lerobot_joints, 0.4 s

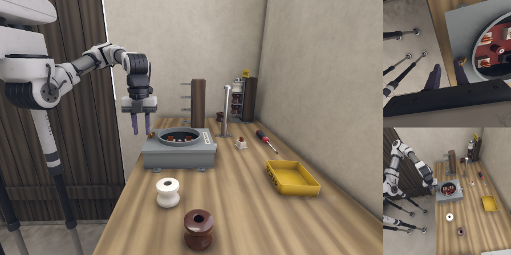R joints -79 109 81 138 71 82 -151, 547 36 96, 0 0 -100, 100 2 0, 30. Torso joints 606. Base. Camera 708 -597 330, 2 94 -33, 100 -2 1
{"j1.pos": -79.2, "j2.pos": 108.7, "j3.pos": 80.8, "j4.pos": 138.5, "j5.pos": 70.7, "j6.pos": 82.3, "j7.pos": -150.7, "grip.pos": 27, "t1.pos": 606.5, "forward.pos": 0.0, "left.pos": 0.0, "turn_left.pos": 0.0}

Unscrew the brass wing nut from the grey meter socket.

{"j1.pos": -74.0, "j2.pos": 109.4, "j3.pos": 82.3, "j4.pos": 135.3, "j5.pos": 70.6, "j6.pos": 81.7, "j7.pos": -152.1, "grip.pos": 27, "t1.pos": 606.5, "forward.pos": 0.0, "left.pos": -0.1, "turn_left.pos": 0.0}
